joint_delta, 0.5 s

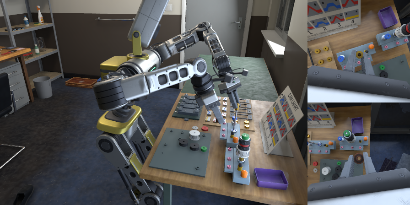R joints 131 67 -114 120 -86 72 38, 447 -252 280, 45 12 -88, 26 -96 0, 25. L joints 119 25 -120 104 -90 49 51, 505 45 199, 42 -22 -88, -47 -88 0, 16. Torso joints 358. Base. Camera 472 -1044 703, -29 86 -43, 95 32 -2

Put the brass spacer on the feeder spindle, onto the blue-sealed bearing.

R500501500500500500499488 L489489494502479491523491 B500500500
